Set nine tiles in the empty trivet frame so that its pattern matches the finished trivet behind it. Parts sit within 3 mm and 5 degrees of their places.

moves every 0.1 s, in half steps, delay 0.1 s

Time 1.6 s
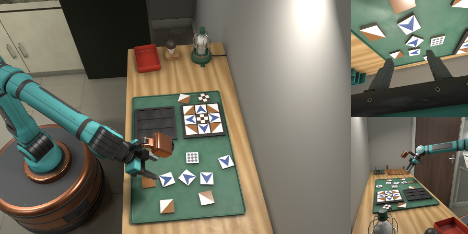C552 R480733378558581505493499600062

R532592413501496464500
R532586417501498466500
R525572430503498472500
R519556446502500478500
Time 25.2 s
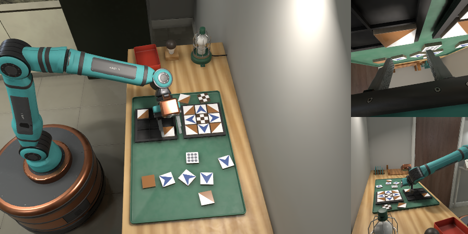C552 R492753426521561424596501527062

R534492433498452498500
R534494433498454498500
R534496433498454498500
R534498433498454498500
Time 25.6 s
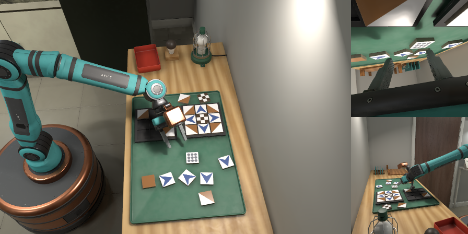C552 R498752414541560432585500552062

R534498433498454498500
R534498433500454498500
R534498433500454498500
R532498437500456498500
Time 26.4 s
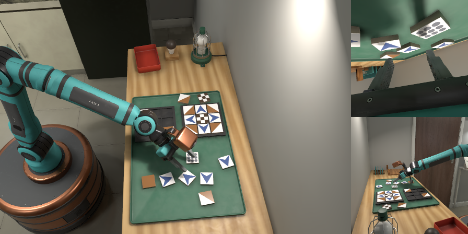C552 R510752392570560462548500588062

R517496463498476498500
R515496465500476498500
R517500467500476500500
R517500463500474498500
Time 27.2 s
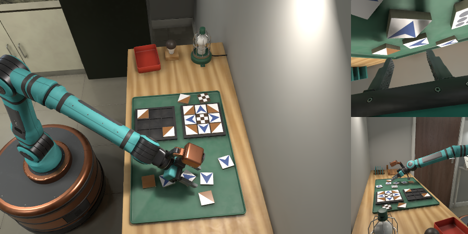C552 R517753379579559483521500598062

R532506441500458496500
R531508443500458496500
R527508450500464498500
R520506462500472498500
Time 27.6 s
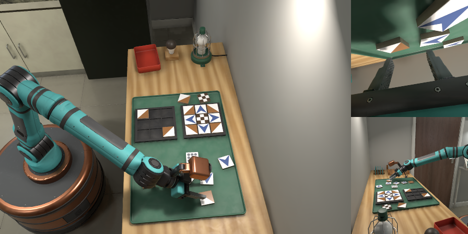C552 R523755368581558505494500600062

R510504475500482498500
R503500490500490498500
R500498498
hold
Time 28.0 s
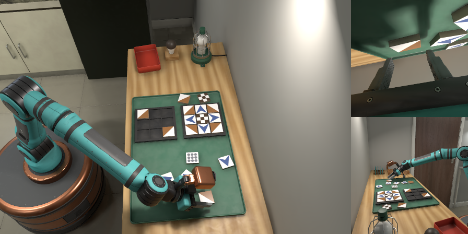C552 R526756363580557515482500598062

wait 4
R498496504
hold
hold
R500496502
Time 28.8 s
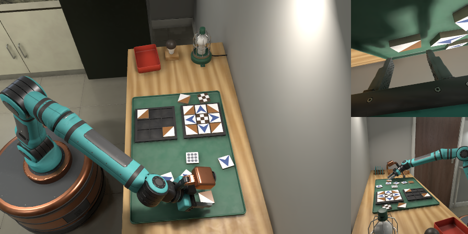C552 R526756363581557516481500598062

hold
hold
R498498502
R498510502
R500520504500498500500
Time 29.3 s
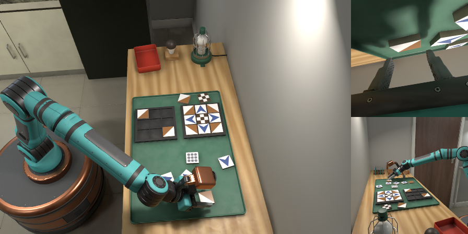C552 R526756363580557516481500598062

R500522504
R500516502
R498506502
hold
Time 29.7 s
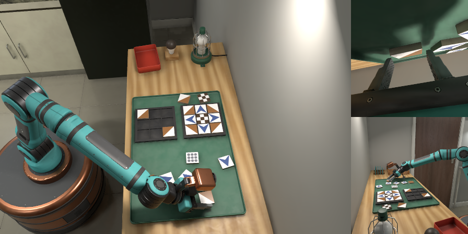C552 R526760363580557517480500598062

hold
R498496502498500500482
hold
hold
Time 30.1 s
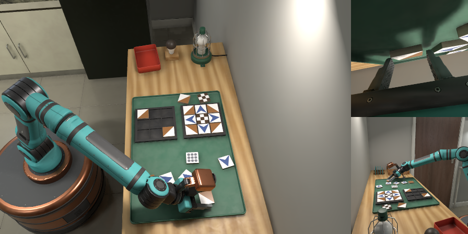C552 R526760363580557517480500598054

R498496502500500500500
R498494502
R498482502500500500494
R496470504
R484464517
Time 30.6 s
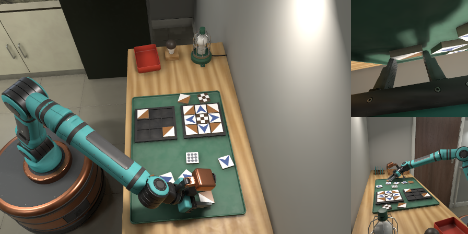C552 R526760363580557516480500598049

R469468533500502500500
R449470556
R433472574500504500500
R422474587500504500500
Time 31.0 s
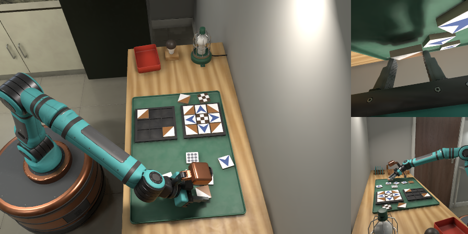C552 R522755368580557516481500598049

R415478595500504500500
R413484594500504500500
R411488596500504502500
R411492596500504502500
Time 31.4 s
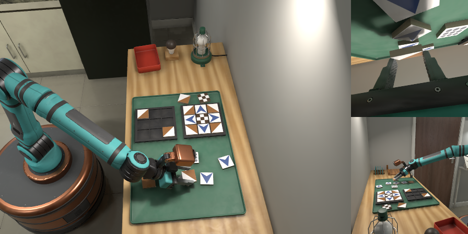C552 R508751383581557514483500599049

R411492596500504502500
R411494596500504500500
R411494596500504500500
R411496596500504500500
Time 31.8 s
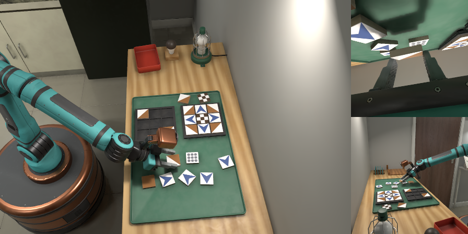C552 R495750397581558512486500599049

R411498598500504500500
R411502596500504500500
R411504596500504500500
R415510591
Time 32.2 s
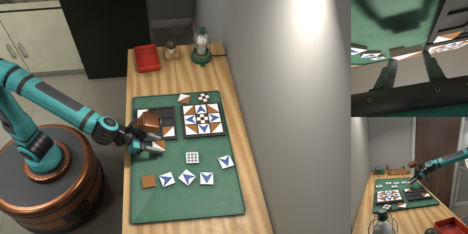C552 R478750416582557509489500599049

R422514583502504502500
R438516567
R453514550
R473508530500500500500
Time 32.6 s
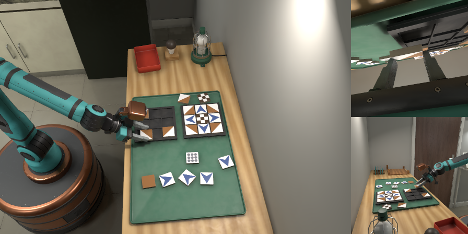C552 R465753430581558507491500600049

hold
R496498504
hold
hold
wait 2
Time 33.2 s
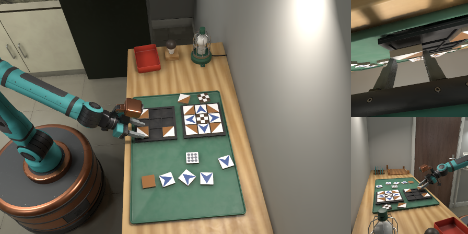C552 R462754434581558507491500600049

hold
R498498498
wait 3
R498502502
R498508502
R500512502
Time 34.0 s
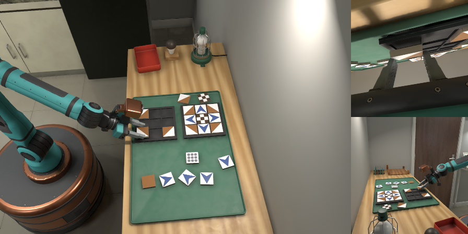C552 R462754434581558507491500600049

R500512502
R498510500
R498510500
hold
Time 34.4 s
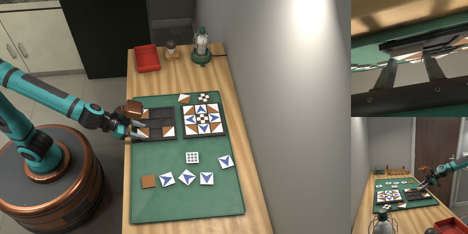C552 R462757434581558507491500600049

hold
hold
hold
R498498500500500498513
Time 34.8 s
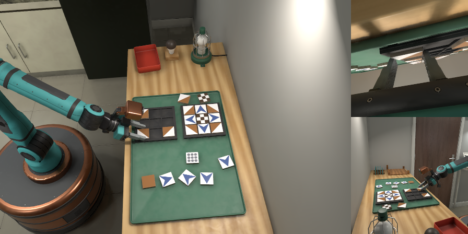C552 R462758434581558507491500600049

hold
hold
hold
R498490502
R498476502
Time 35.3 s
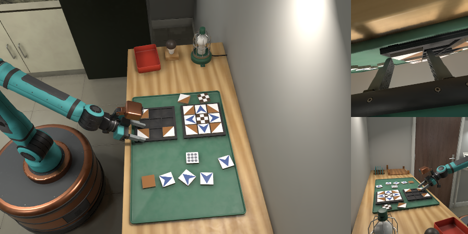C552 R462758434582557507491500600062

R505468494500498500500
R518470480500492500500
R536478459500482502500
R554482441500472502500
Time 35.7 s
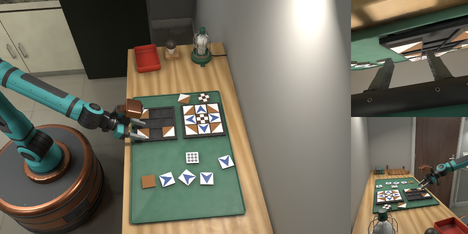C552 R462754433582557508491500600062

R567486428500466502500
R574488420500464500500
R578492417500462500500
R578496415500460500500
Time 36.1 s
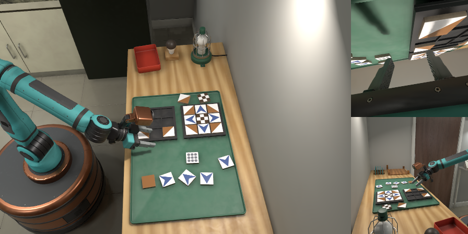C552 R474752422578558523472500596062

R578500413500460502500
R578502413500460502500
R578502415500460502500
R578504417500460500500
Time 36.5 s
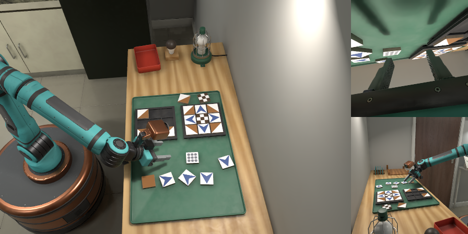C552 R486752409571559538453500588062

R576508419498462500500
R571514424498464500500
R560516435500470500500
R547516448500476500500
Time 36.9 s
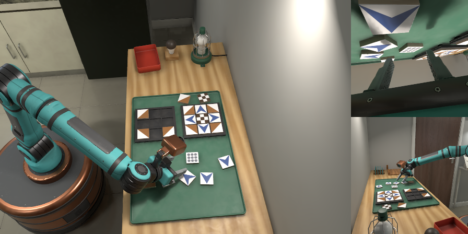C552 R501753392558560555432500573062

R531510467500484500500
hold
R504500496
hold
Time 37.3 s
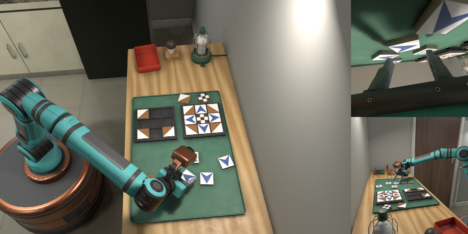C552 R508756385551560561424500564062

hold
hold
R500510502
R500520504
R500522504
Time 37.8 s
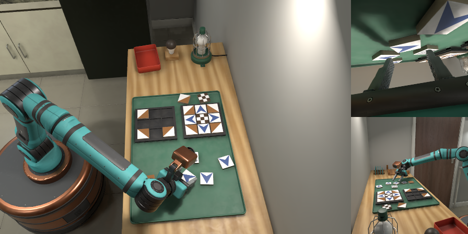C552 R508756385551560561424500564062

R498514502
R498506502
hold
hold
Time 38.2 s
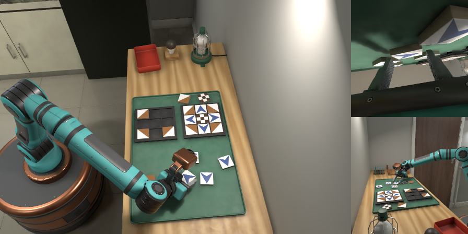C552 R508760385551560561424500564062

R498498502500500500482
hold
hold
hold
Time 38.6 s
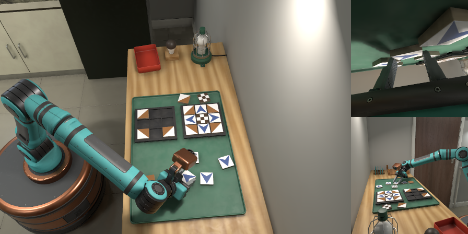C552 R508760385551560561424500564049

R498496502500500500494
R498484502
R498470504
R490462521500506498500
R480464542500512498500
R467468571500520500500
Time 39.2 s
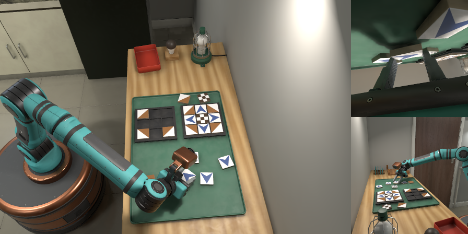C552 R508757386552560561424500565049

R457470592498526500500
R450474608498530500500
R447478614498534500500
R445486617500534500500
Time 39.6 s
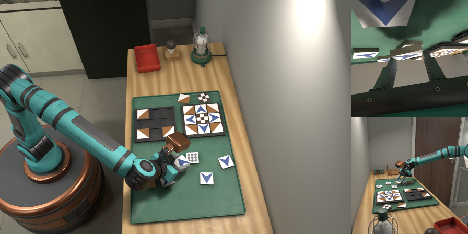C552 R502752400560560553434500575049

R445490619500534500500
R443492619500534500500
R443492619500534500500
R443494619500536500500
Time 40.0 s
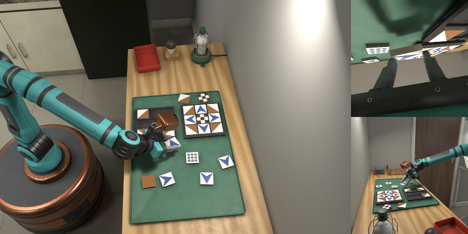C552 R493751420569560540451500587049

R443496619500536500500
R443498619500534500500
R445502617500534500500
R450506606500530498500
